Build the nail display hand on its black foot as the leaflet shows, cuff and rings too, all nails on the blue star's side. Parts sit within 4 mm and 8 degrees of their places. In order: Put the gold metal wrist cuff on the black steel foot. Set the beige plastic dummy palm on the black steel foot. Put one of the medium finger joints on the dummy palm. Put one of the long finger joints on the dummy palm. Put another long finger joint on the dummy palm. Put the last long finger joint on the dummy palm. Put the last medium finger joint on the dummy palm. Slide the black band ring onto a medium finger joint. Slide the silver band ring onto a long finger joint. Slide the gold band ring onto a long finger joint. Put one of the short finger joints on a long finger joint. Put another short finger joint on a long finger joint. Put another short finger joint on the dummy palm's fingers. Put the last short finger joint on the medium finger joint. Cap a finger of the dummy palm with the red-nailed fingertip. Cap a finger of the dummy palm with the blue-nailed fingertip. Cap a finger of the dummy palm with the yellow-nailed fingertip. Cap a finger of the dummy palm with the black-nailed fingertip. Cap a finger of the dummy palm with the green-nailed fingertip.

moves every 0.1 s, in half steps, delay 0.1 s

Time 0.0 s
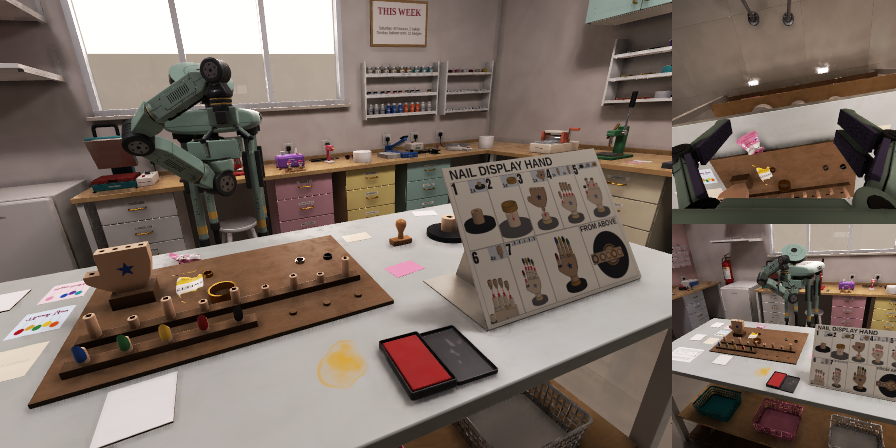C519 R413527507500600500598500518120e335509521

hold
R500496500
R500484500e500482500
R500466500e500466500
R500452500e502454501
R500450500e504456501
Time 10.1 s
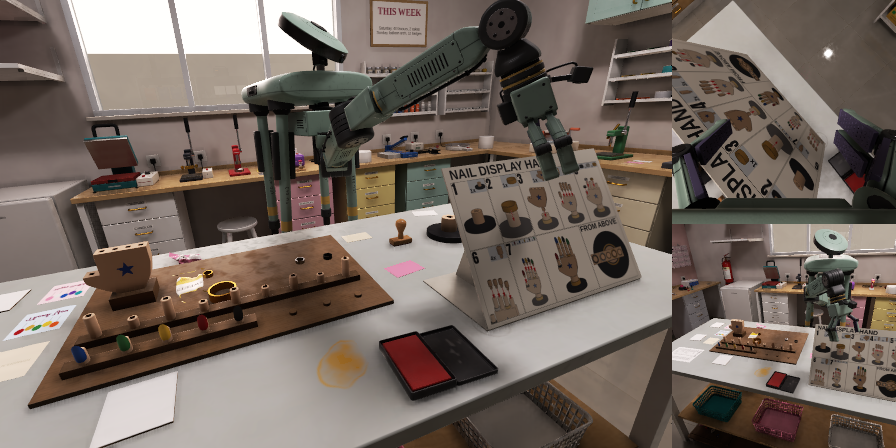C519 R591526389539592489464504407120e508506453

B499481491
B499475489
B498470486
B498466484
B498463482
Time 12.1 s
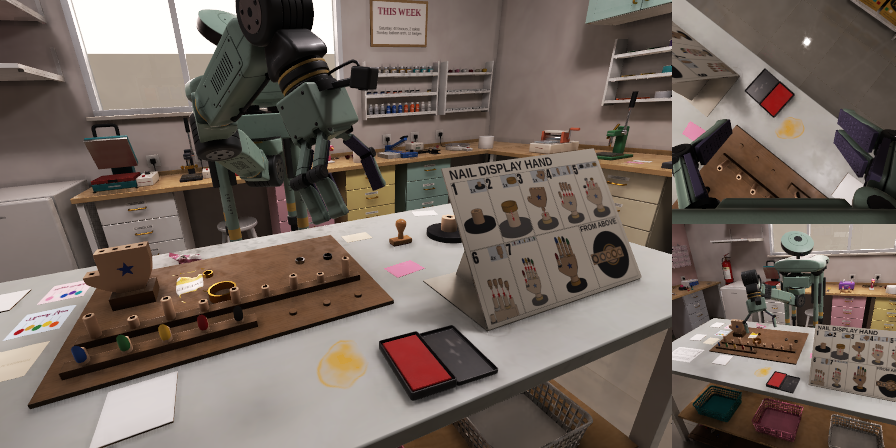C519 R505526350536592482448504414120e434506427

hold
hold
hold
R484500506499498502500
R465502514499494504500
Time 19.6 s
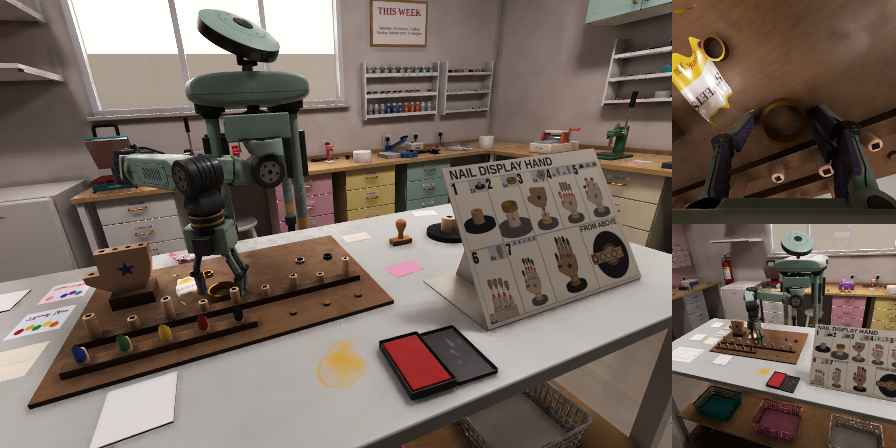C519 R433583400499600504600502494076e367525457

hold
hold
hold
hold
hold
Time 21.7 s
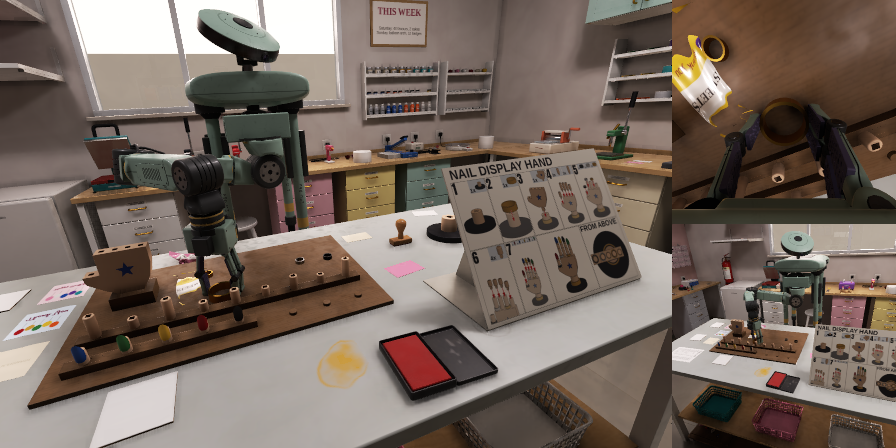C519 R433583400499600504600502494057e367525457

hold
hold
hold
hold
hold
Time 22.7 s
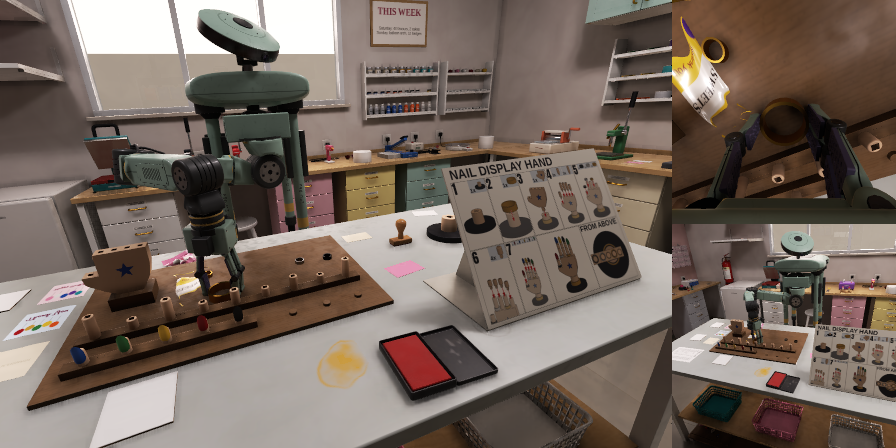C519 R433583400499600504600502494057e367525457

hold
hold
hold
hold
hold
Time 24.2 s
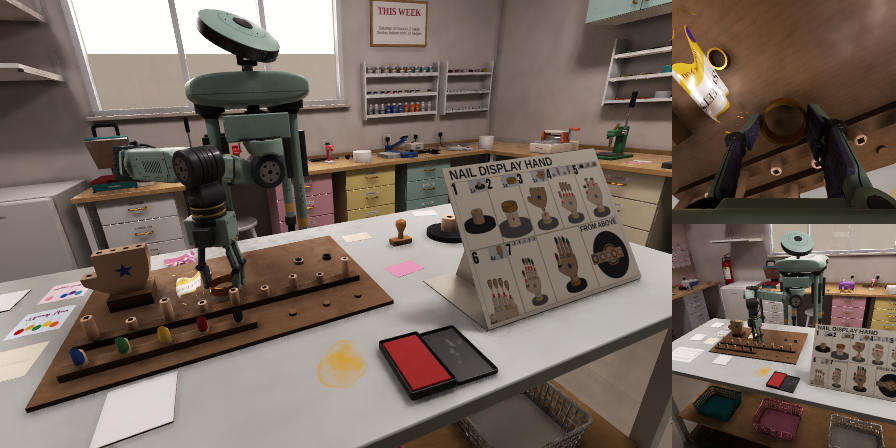C519 R435578401499600504600502492057e367523457

R581458541500512500500
R594470547500514500500
R597478550500514500500
R596484551500516500500
R597486550500518497500
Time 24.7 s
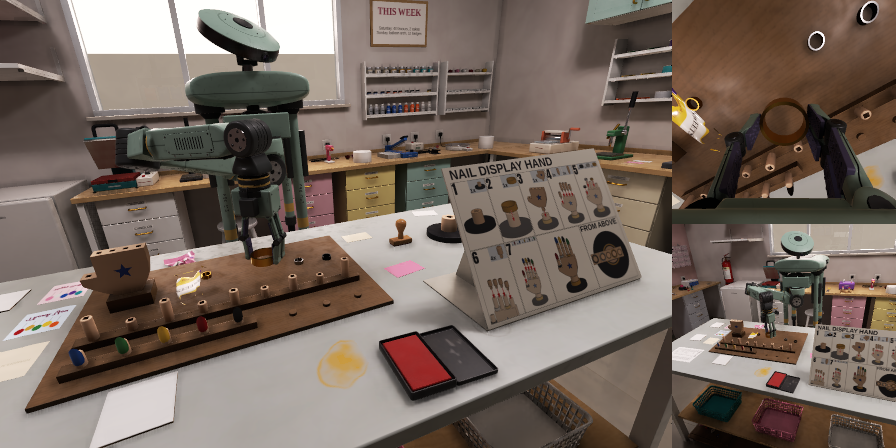C519 R458569412498600503598503479057e376514450

R597486550500518497500e558466467
R594484550500518500500e566482459
R596486551500518500500e571500452
R597488550500518497500e577500454
R597488550498520499500e583508453
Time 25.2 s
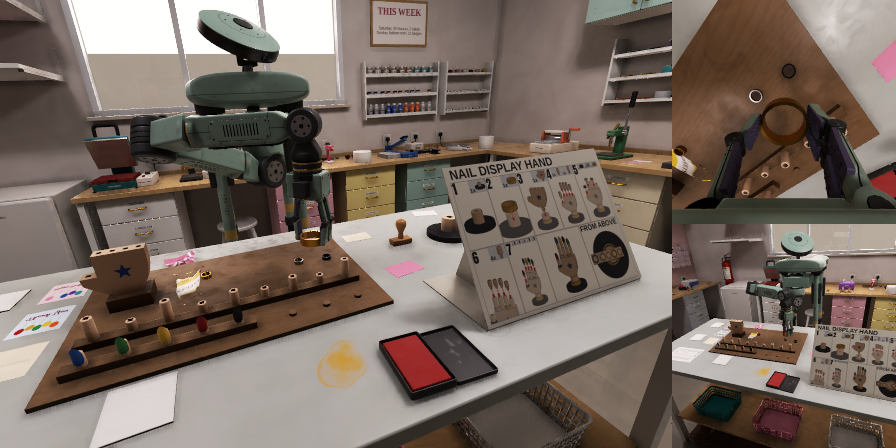C519 R484565426498600502593502463057e394508439

R598488553500520500500e589502458
R599492551500520500500e592492467
R597492550498522499500e598504469
R598492553500522497500e603506476
R598492553500520497500
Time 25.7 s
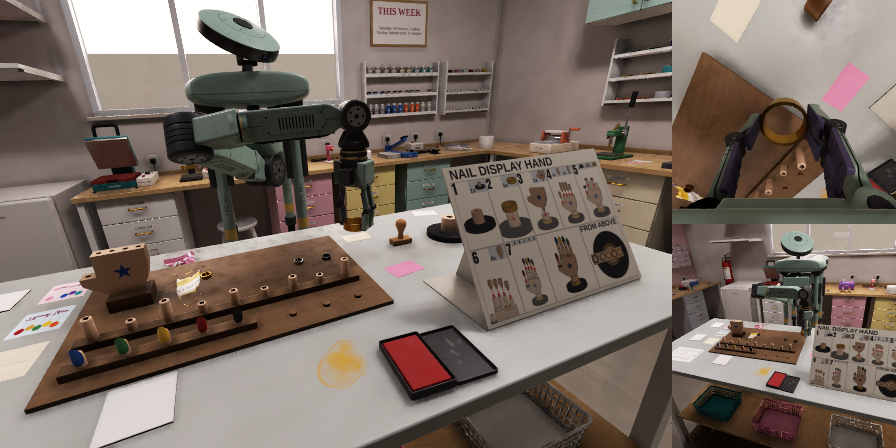C519 R510562440499600502584502446057e419508429

R597494550498520499500e603498493
R599496551498520499500e612512494
R597498550498520499500e605506504
R596498551498520499500
R598498553500518497500
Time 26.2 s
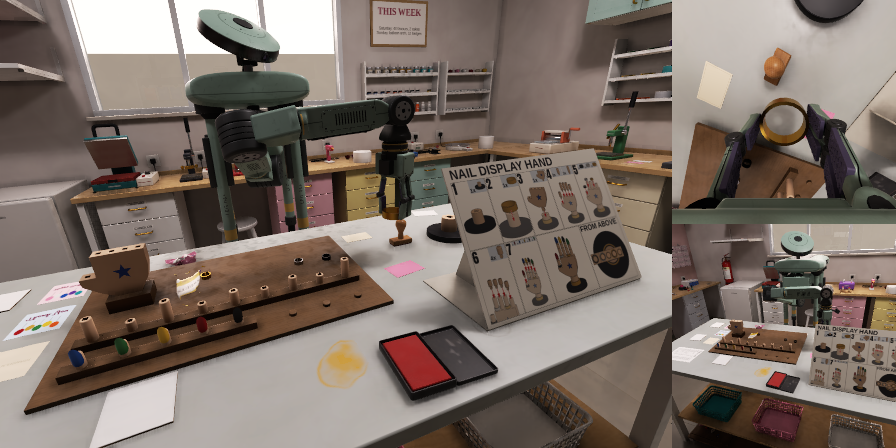C519 R536561453499600501572502431057e448508427

R599498551500518497500
R599500551498518499500
R599500551498516499500
R599500551500514497500
R596504549500514497500
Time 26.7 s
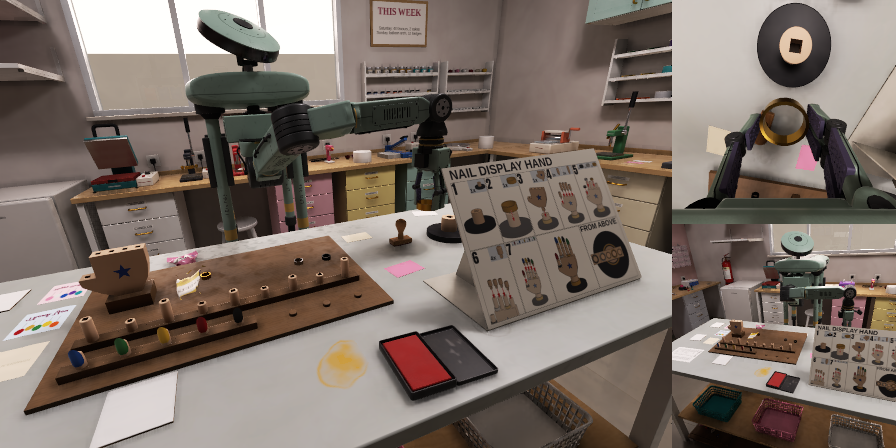C519 R563561468499600501560501420057e476507436

R585516543500512497500
R570528536500510497500
R542532520500506497500
R518530506498504499500
R504522498
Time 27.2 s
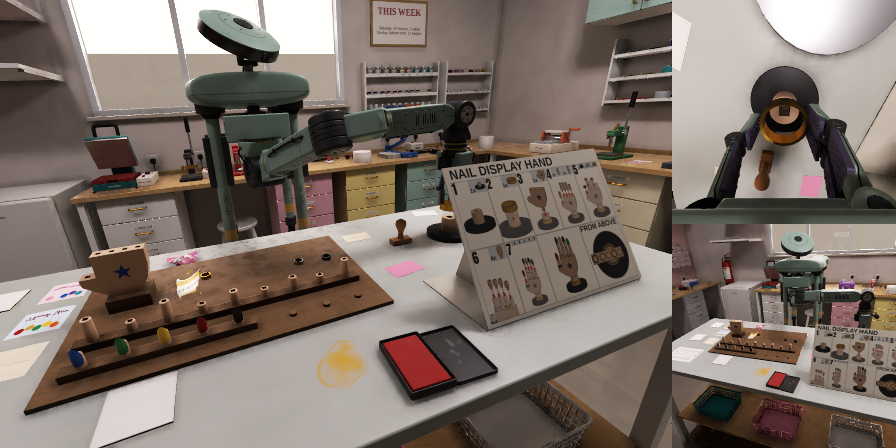C519 R581566477500600501553501415057e495511448

R501514498
R498508499
R498504499
hold
hold
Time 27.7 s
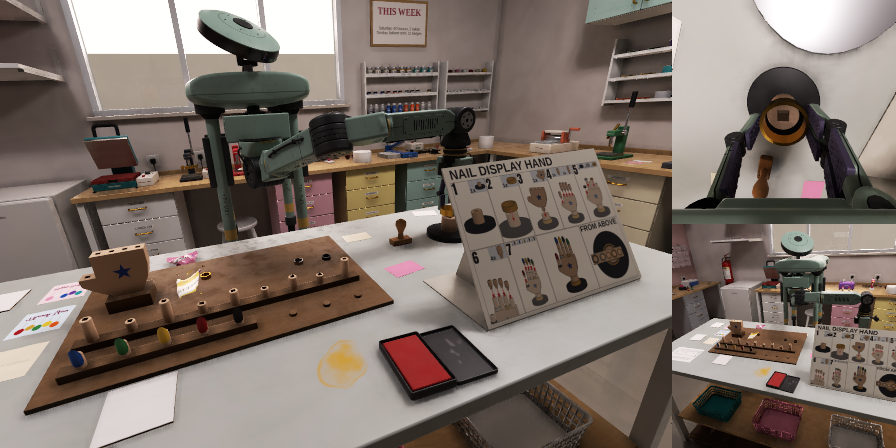C519 R581570477500600500552500415057e495512448

hold
hold
hold
hold
hold
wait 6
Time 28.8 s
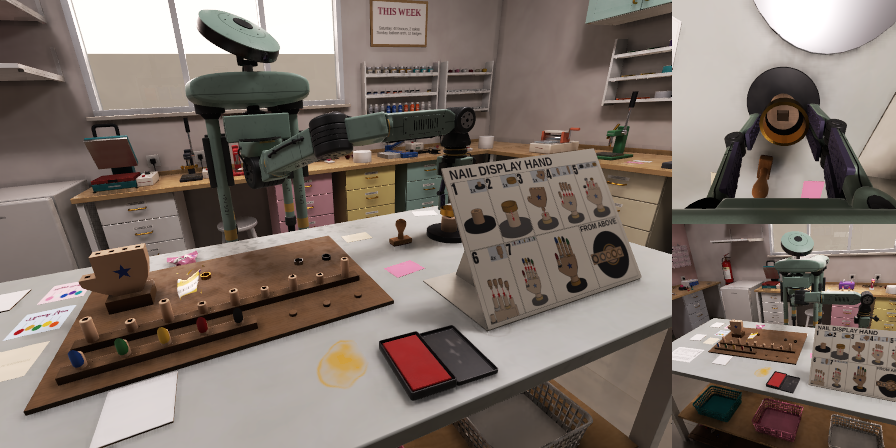C519 R581570477500600500552500415057e495512448

hold
hold
hold
hold
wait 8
R500502500
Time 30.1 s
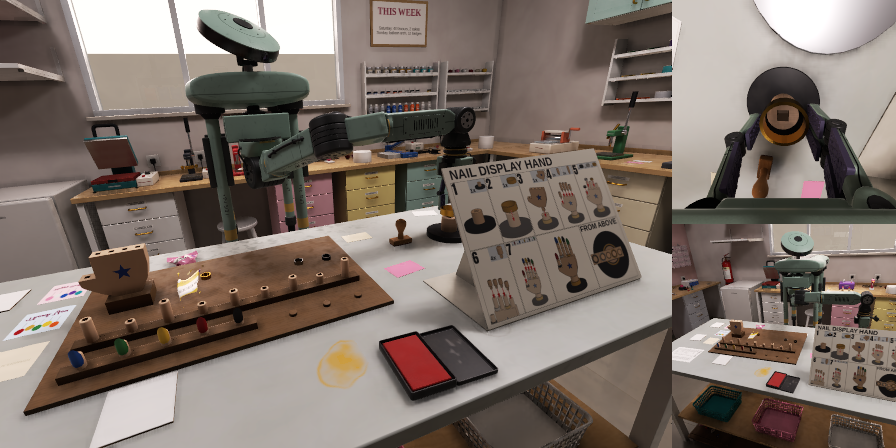C519 R581570477500600500552500415057e495512448

R499510502498506499500
R496518502500510497500
R496518502
R497516500502502501500
hold
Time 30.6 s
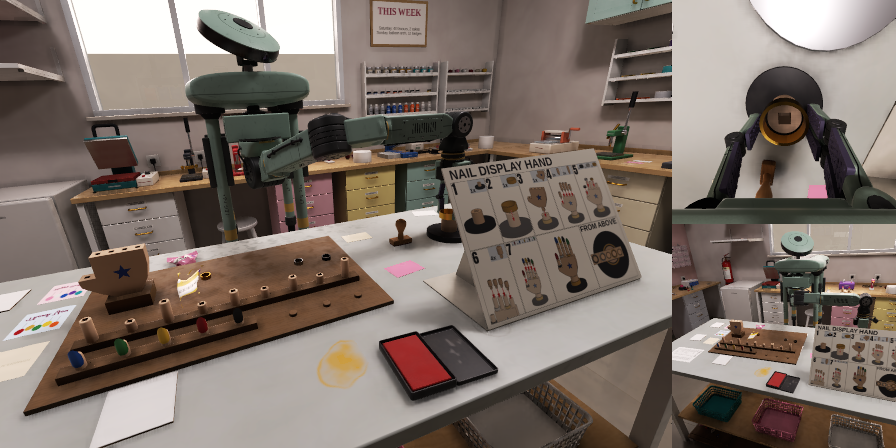C519 R580573477501600500548500412057e495513447

R500504500
hold
hold
hold
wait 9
R500514500
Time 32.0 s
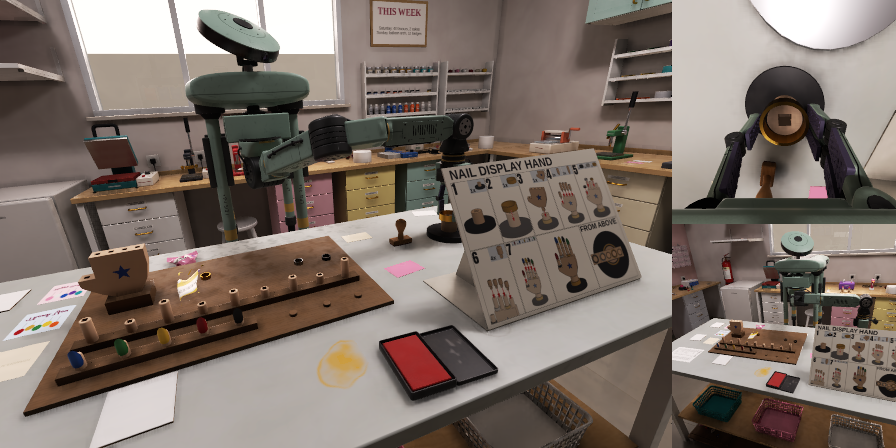C519 R580574477500600500548500412057e495514447

R500530500
R500538500
R500536500
R498528499
R500518500
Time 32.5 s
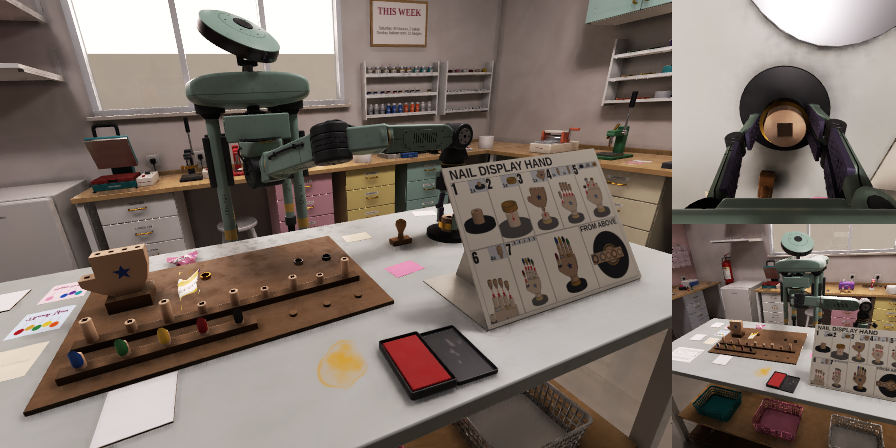C519 R580581477500600500548500412057e495517446

R500508500
hold
hold
hold
hold
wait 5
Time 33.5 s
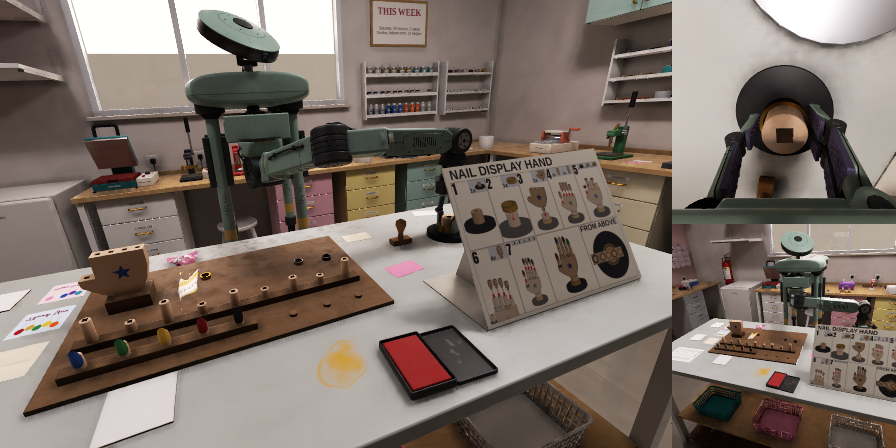C519 R580583477500600500548500412057e495518445

hold
hold
R500504500500500500513
hold
R500504500
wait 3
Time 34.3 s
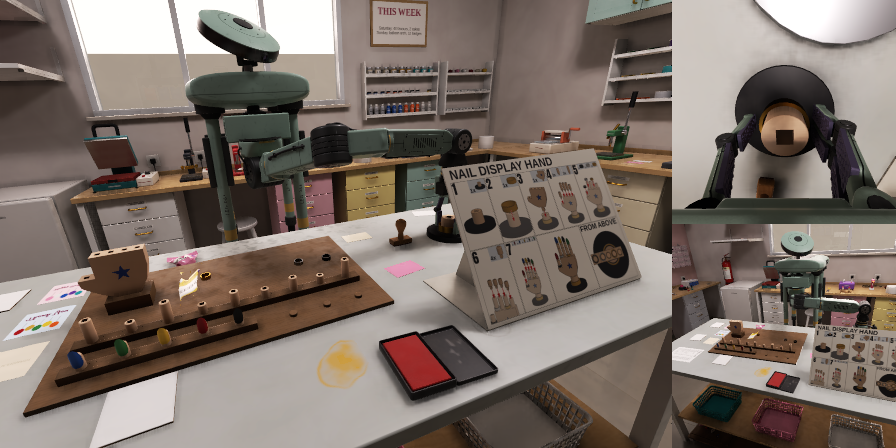C519 R580583477500600500548500412070e495518445

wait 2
R500488500
R500472500
R500452500
R497438498
R480434493
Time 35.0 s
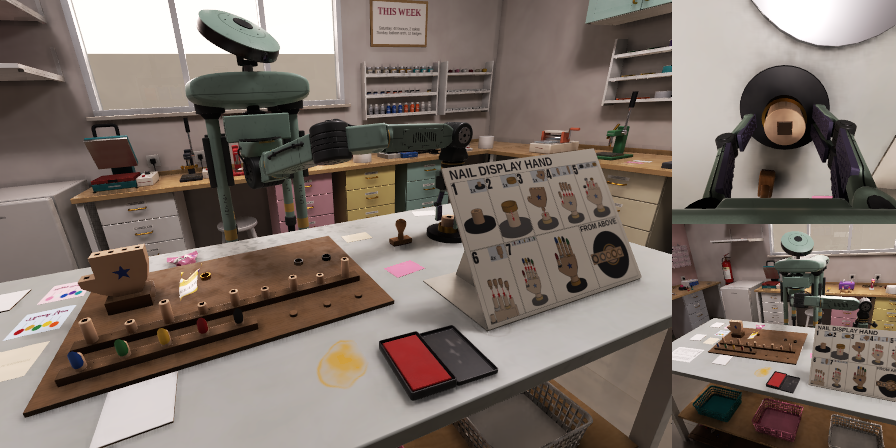C519 R580578477500600500548500412070e495515446

R460436484500502500500
R434448472
R411462463e421494449
R397474458502502501500e409506442
R395484457e406502450
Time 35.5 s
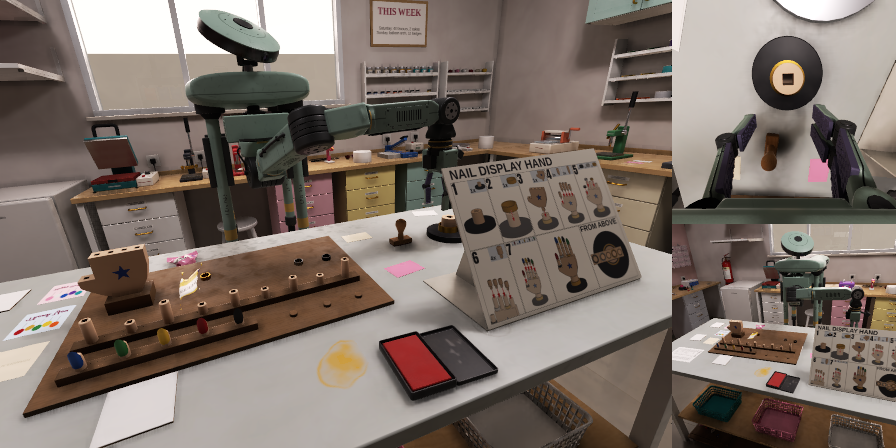C519 R567562472501600500547499412070e482508439

R395488457500502503500
R395488457
R395488457500502503500
R395488457
R394488456503502502500
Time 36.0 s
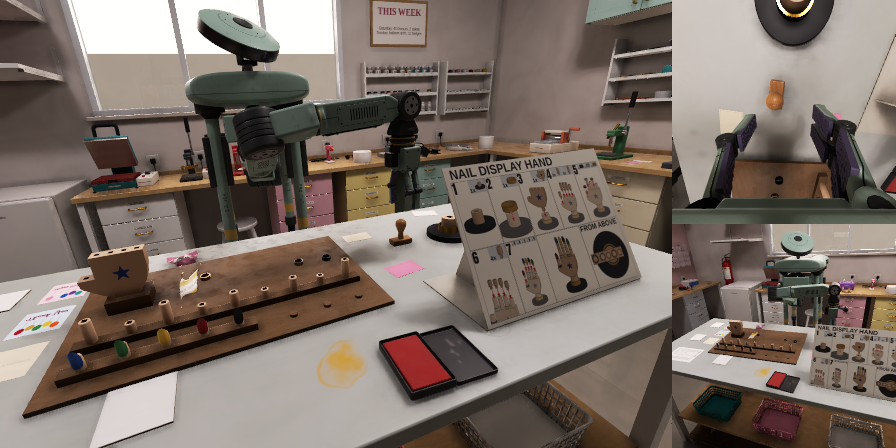C519 R539558460501600500546500411070e454507429

R395488457503502502500
R397488458500502503500
R397488458500502503500
R394486456e387504520
R395488457502502501500e390506527
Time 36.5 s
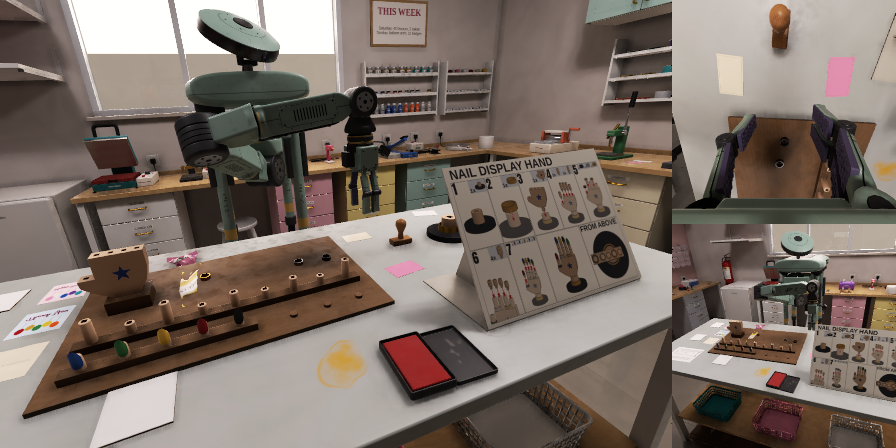C519 R510555449501600501544501410070e423509427

R394488459502504501500
R395488457
R394486456502502504500e404510545
R394486456502502504500e404488562
R397486458500502503500e411484569
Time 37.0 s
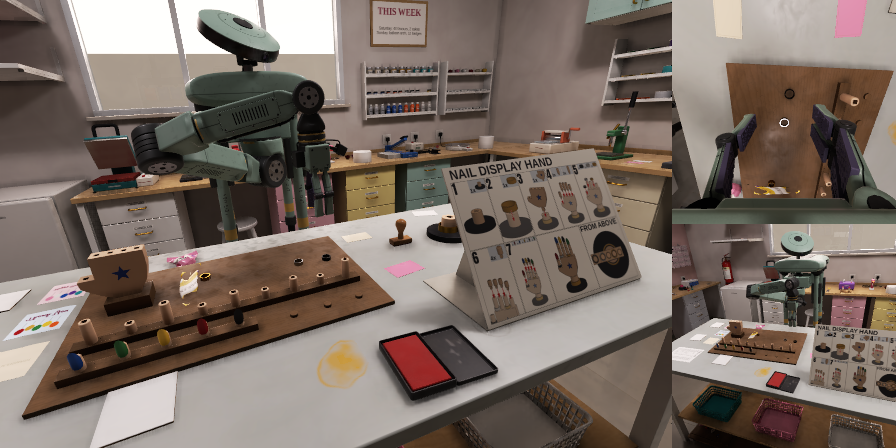C519 R482551437500600502542502409070e394513437

R395488457e417496568
R394488456502502501500e426490573
R394486456502504501500e436494570
R395486457e446492569
R395488457500502503500e454488568
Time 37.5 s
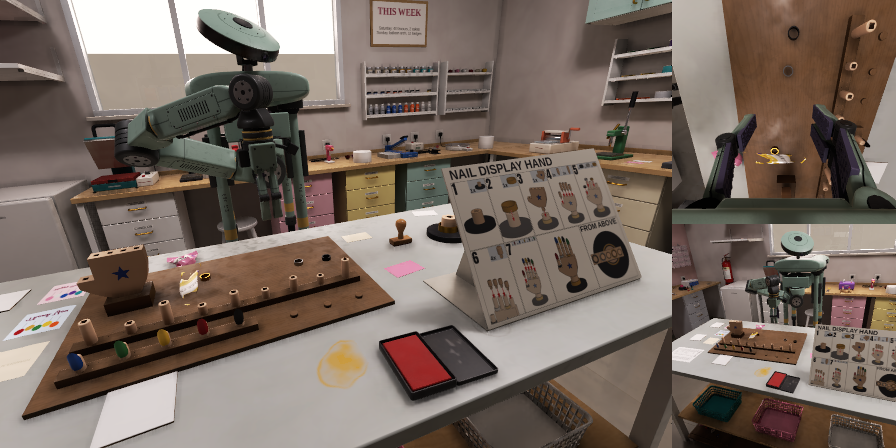C519 R454548426500600503540503408070e373511456

R395488457500502503500e463492559
R395486457e471482561
R394486456499502502500e476486554
R395486457499502502500e480500538
R398488457499502502500e484506526
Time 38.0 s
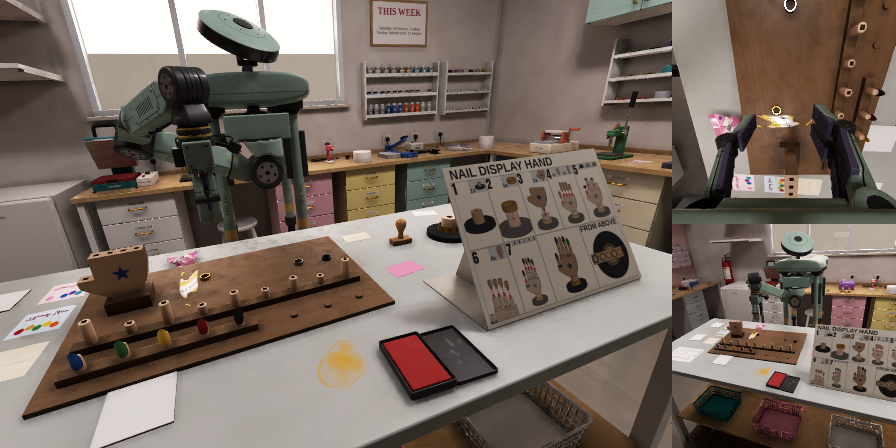C519 R425544415500600504538503408070e363508472

R397488456500502503500e493484530
R395488457500502503500e497480525
R399490460499502502500e496494512
R407504461499502502500
R424518468
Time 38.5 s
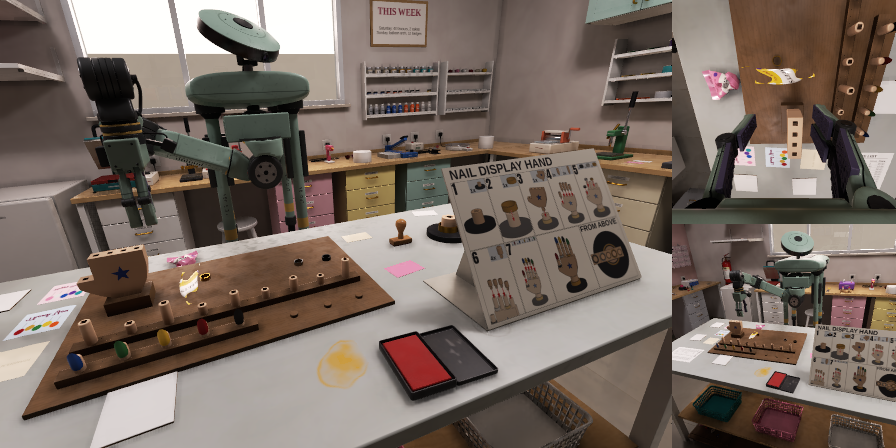C519 R397541404500600504537504407070e360507479

R453526479
R483528490
R496524495
R501516498
hold
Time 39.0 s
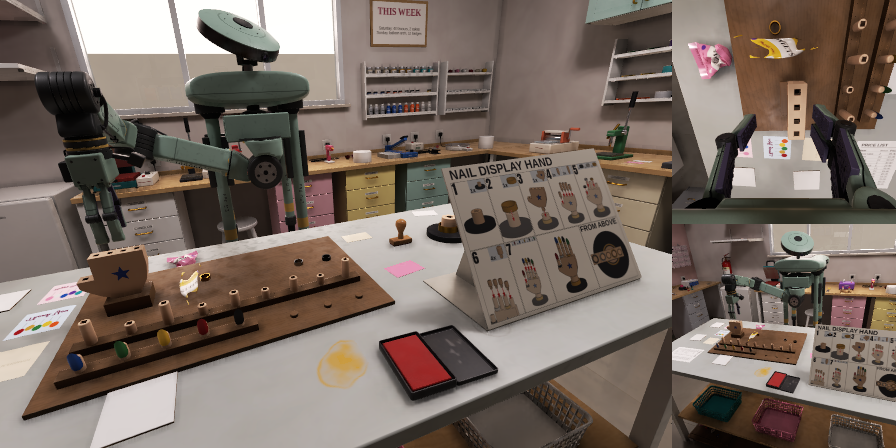C519 R386546399499600504536504407070e359511478

R500504500
hold
hold
hold
hold
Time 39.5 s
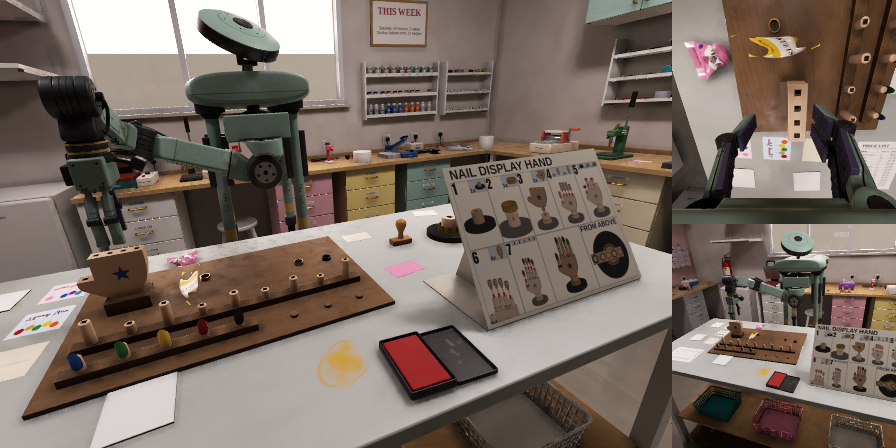C519 R386548399499600504536504407070e358511479

hold
hold
hold
hold
hold
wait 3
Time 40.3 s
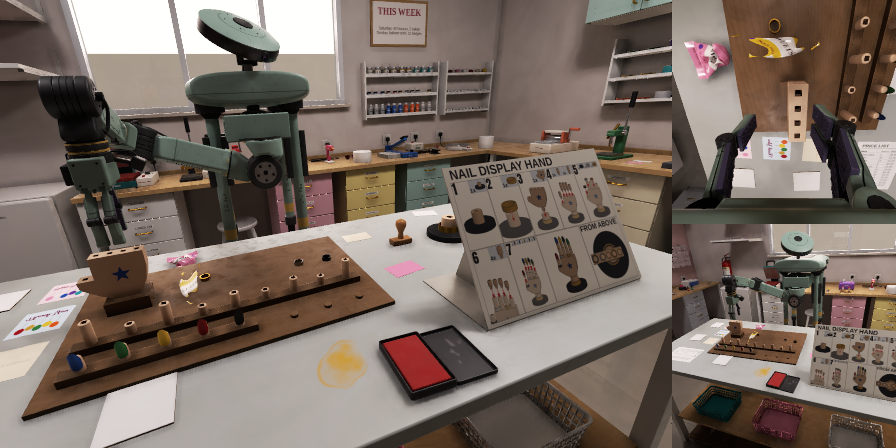C519 R386548399499600504536504407070e358511478

hold
hold
hold
hold
hold
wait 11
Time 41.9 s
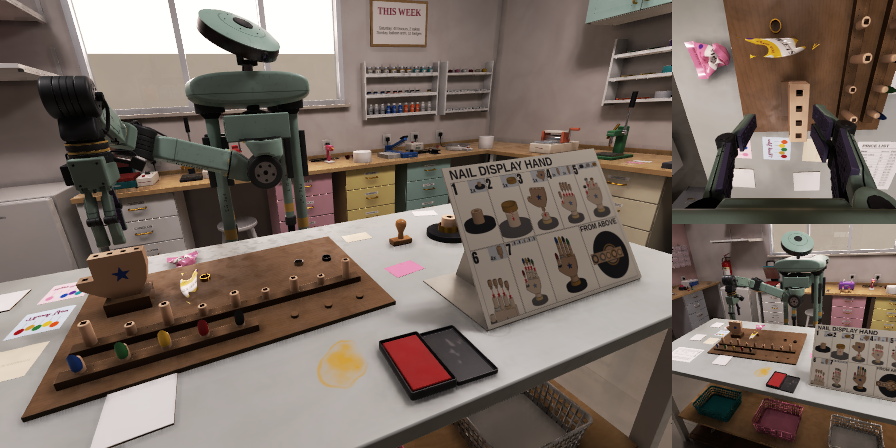C519 R386548399499600504536504407070e358511478

hold
hold
hold
hold
hold
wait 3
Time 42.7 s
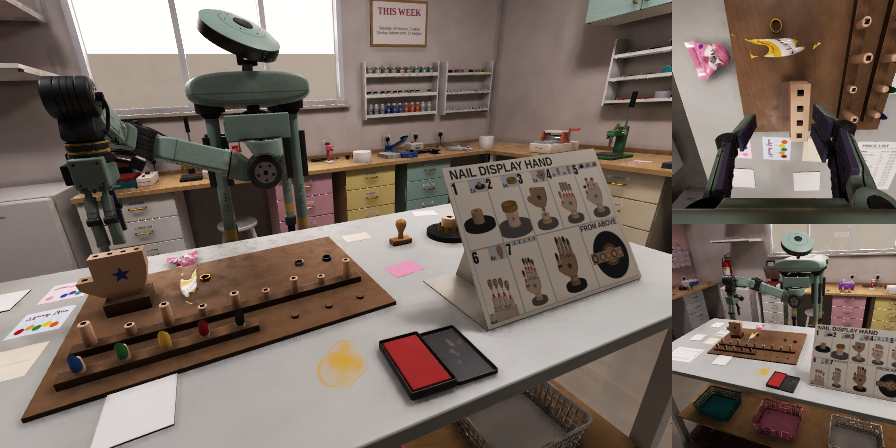C519 R386548399499600504536504407070e358511478

hold
hold
hold
hold
hold
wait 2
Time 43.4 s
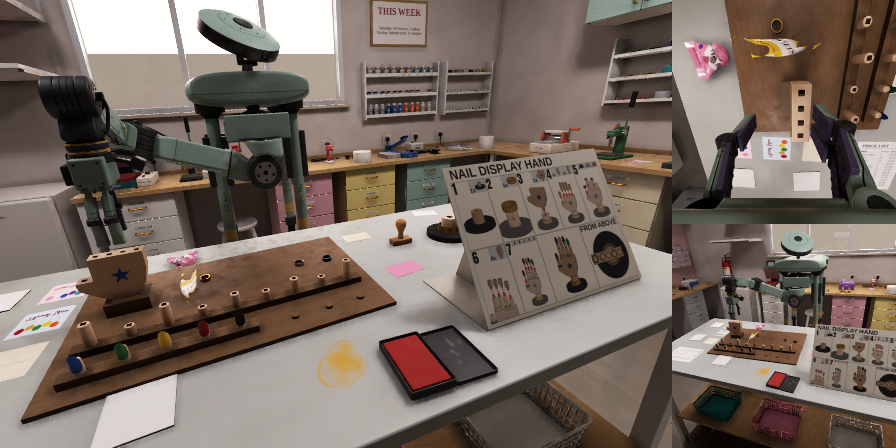C519 R386548399499600504536504407070e358511478

hold
hold
hold
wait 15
R503490492500500500474
R504478483
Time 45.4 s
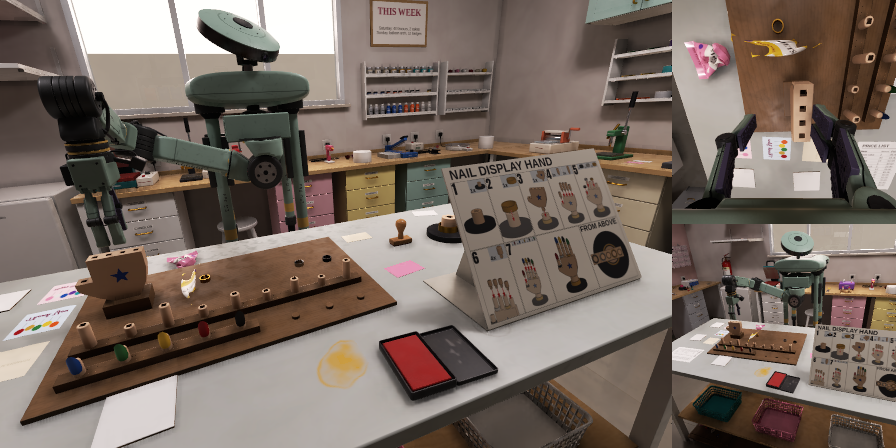C519 R386548399499600504536504407070e358511478

R506470477499498502500
R505470476499496502500
R505488479500496500500
R503512485500496500500
R500526493
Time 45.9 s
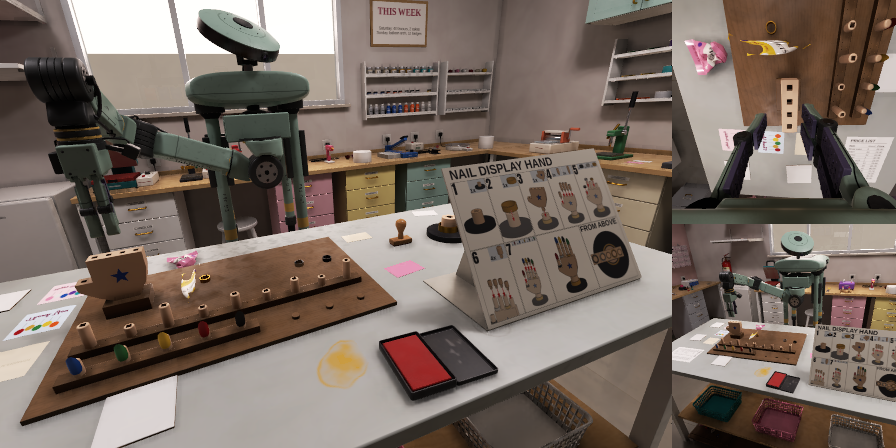C519 R388542394498600504538504408044e362508473

R500526497
R500520500
R500514500
R500506500
R500504500
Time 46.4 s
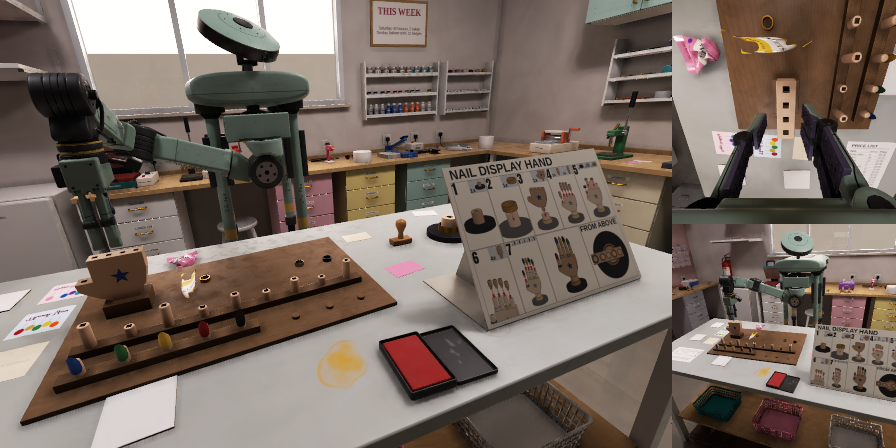C519 R388547393498600503539504408044e361511473

hold
hold
hold
hold
hold
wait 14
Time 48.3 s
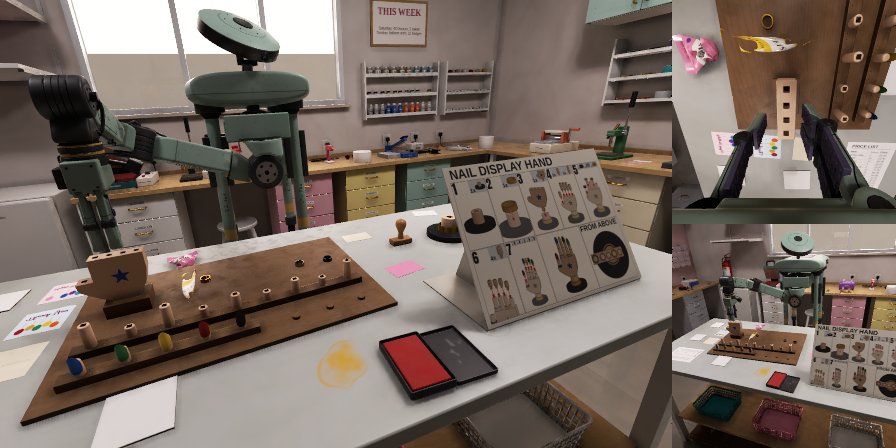C519 R388548393498600503539504408044e361512473

hold
hold
hold
hold
hold
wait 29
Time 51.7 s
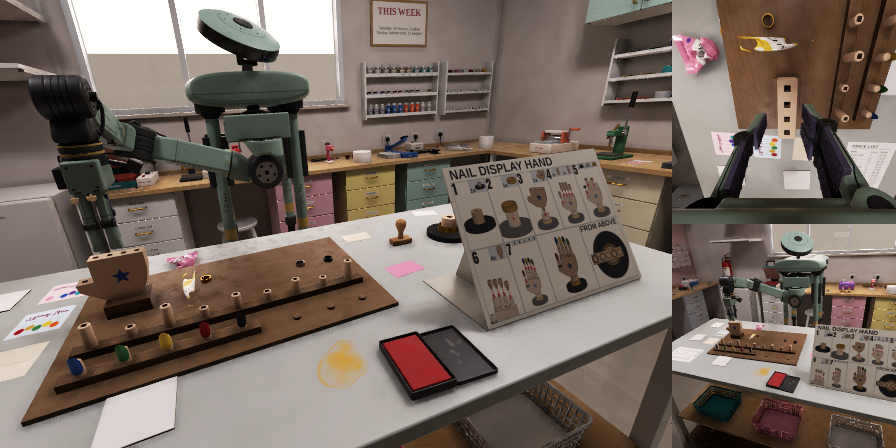C519 R388548393498600503539504408044e361512473

hold
hold
hold
hold
hold
hold
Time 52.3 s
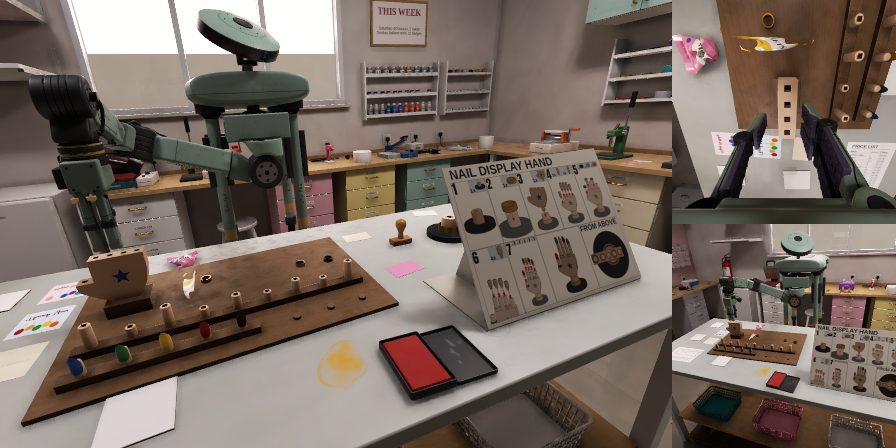C519 R388548393498600503539504408044e361512473

hold
hold
hold
hold
hold
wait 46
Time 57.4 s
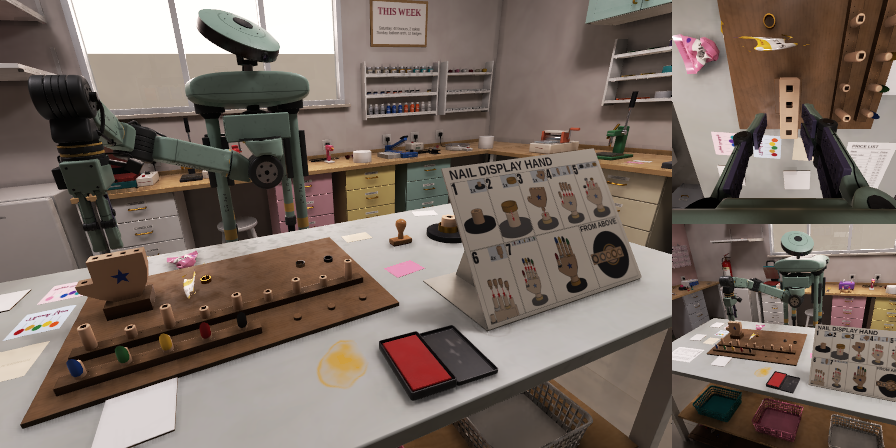C519 R388548393498600503539504408044e361512473

hold
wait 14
R502516497
R505532493
R505552493
R504560498
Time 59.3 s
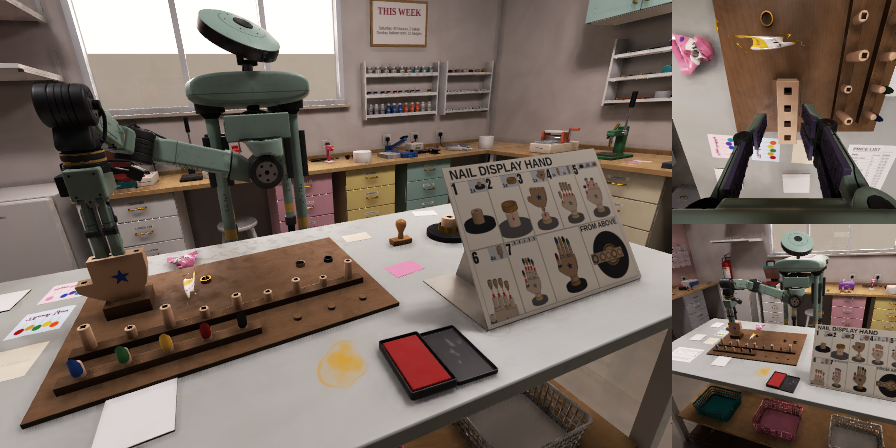C519 R388552392498600503539504408044e361513472

R503550500
R500532500
R500514500
hold
R500500500
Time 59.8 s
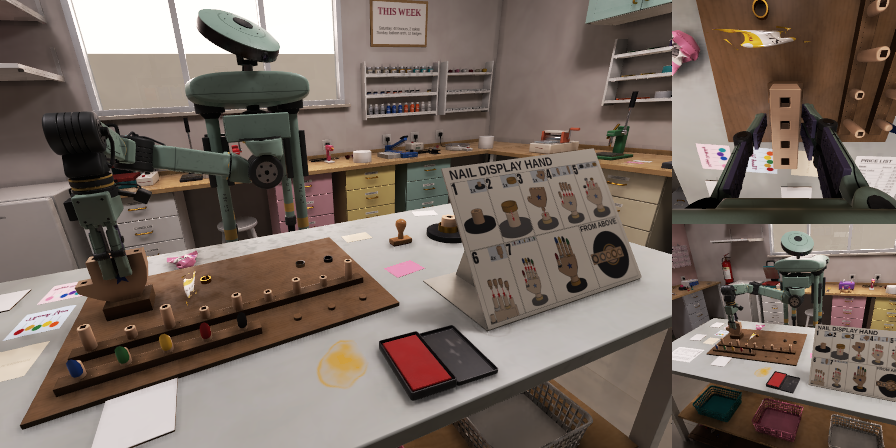C519 R389562391498600503539504408044e359518472

hold
hold
hold
hold
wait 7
R500500500500500500460
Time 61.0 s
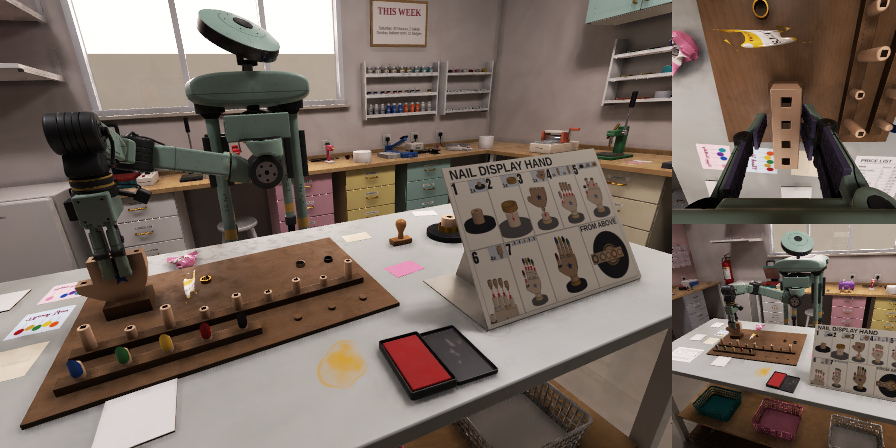C519 R389562391498600503539504408044e359518472

R500500500500500500460
R500500500500500500460
R500500500500500500463
hold
hold
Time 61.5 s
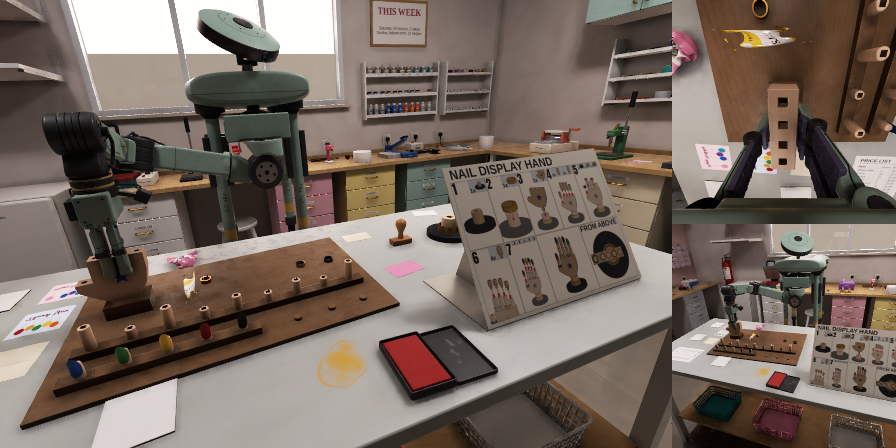C519 R389562391498600503539504408028e359518472

hold
R499500502500500500500
hold
hold
R500500500
